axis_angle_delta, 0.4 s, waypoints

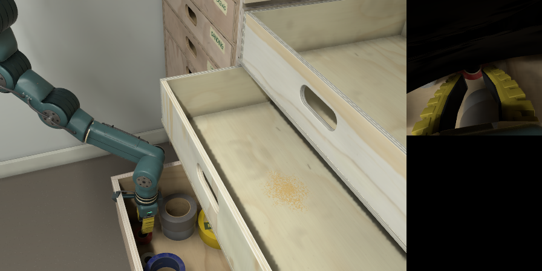R 234 275 64, -8 -10 -99, -100 0 8, 27. Base. Camera 1034 163 1066, -73 27 -63, 34 94 1

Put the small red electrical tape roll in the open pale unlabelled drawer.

position: -0.1 -0.1 -5.5; rotation: 0.95 -0.30 -0.02 0.8; gripper: 7.0
base: 0.0 0.0 0.0
